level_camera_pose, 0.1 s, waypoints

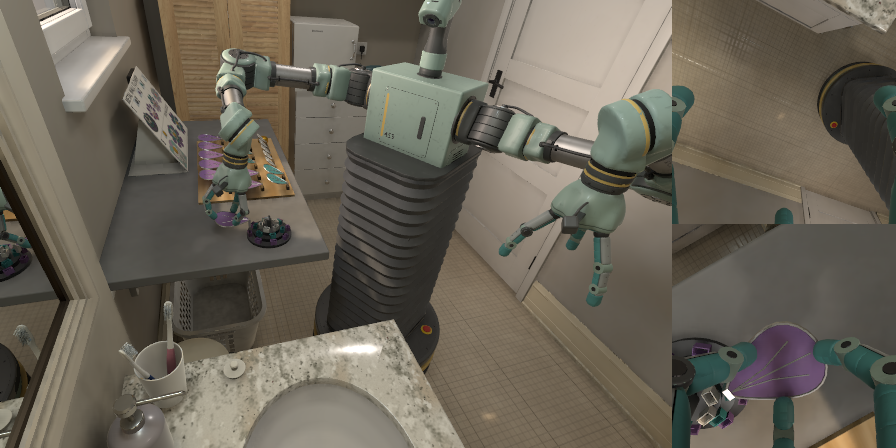R -239 557 794, -18 98 -6, -76 -10 64, 52, tips 0 -32 146, 30 17 146, -31 17 146. L 407 369 457, 0 100 0, -96 0 29, 142, tips 0 82 147, 71 -41 147, -71 -41 147. Base. Camera 645, 5 58 81, 100 -9 0
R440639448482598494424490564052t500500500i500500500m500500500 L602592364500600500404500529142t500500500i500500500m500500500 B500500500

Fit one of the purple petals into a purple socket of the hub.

R440639449482598494424490564038t500509498i486493495m514492495 L602592364500600501404500530142
